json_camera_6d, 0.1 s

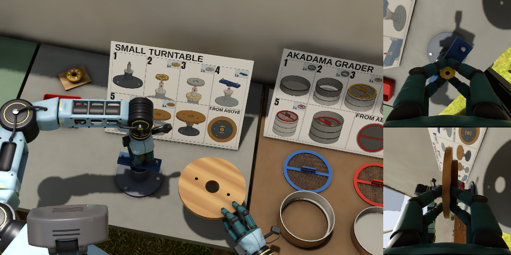R 104 229 1754, -55 -77 31, -14 46 88, 5, tips 19 -11 130, 19 10 130, -19 10 130, -19 -11 131. L -149 84 1826, -8 53 84, 37 80 -47, 0, tips 20 7 130, 19 -6 130, -19 -8 131, -19 10 130. Base. Camera 1717, 8 -53 -84
{"right": {"position": [0.104, 0.229, 1.754], "rotation": [0.821, -0.441, 0.363, -0.145, 0.455, 0.879], "gripper": 0.005, "thumb": [0.019, -0.011, 0.130], "index": [0.019, 0.010, 0.130], "middle": [-0.019, 0.010, 0.130], "ring": [-0.019, -0.011, 0.131]}, "left": {"position": [-0.149, 0.084, 1.826], "rotation": [0.925, -0.274, 0.263, 0.371, 0.800, -0.472], "gripper": 0.000, "thumb": [0.020, 0.007, 0.130], "index": [0.019, -0.006, 0.130], "middle": [-0.019, -0.008, 0.131], "ring": [-0.019, 0.010, 0.130]}, "base": [0.000, 0.000, 0.000]}

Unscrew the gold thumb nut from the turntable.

{"right": {"position": [0.105, 0.229, 1.752], "rotation": [0.821, -0.442, 0.363, -0.149, 0.447, 0.882], "gripper": 0.000, "thumb": [0.019, 0.021, 0.110], "index": [0.019, -0.033, 0.093], "middle": [-0.019, -0.033, 0.093], "ring": [-0.019, 0.035, 0.082]}, "left": {"position": [-0.148, 0.084, 1.824], "rotation": [0.501, -0.712, 0.492, 0.862, 0.461, -0.212], "gripper": 0.000, "thumb": [0.019, 0.001, 0.127], "index": [0.019, 0.005, 0.125], "middle": [-0.019, 0.005, 0.125], "ring": [-0.019, 0.000, 0.126]}, "base": [0.000, 0.000, 0.000]}
